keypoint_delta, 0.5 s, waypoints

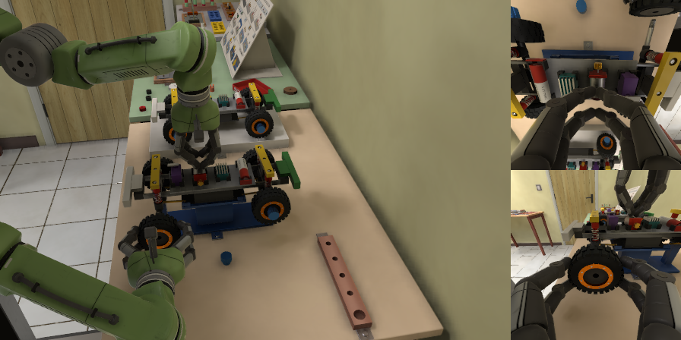R -184 576 587, -17 24 96, 98 -1 18, 68, tips 19 -42 147, 18 42 147, -18 40 147, -18 -40 147. L -120 503 750, -3 99 15, -99 -1 -16, 0, tips 18 6 146, 18 -7 147, -18 -6 147, -18 5 147. Base. Camera 670, 0 58 81, 100 0 0

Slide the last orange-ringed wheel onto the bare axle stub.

R498503509515497505486498499t499515498i500478497m500480497r500521497 L500512499498499503498499504t501493498i500510496m500509496r500491496 B500500500
